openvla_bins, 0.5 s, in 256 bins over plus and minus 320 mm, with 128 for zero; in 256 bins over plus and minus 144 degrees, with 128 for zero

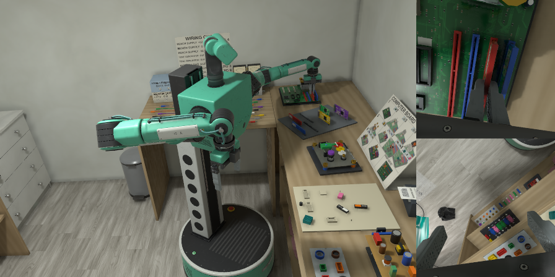R 67 128 1195, 11 85 51, 56 -48 67, 110. L 698 -314 2395, 11 85 51, 99 -6 -12, 6. Base. Camera 1085, -11 -85 -51

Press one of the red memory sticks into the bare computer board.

129 127 128 128 128 128 255 128 123 125 128 128 128 0 128 128 128
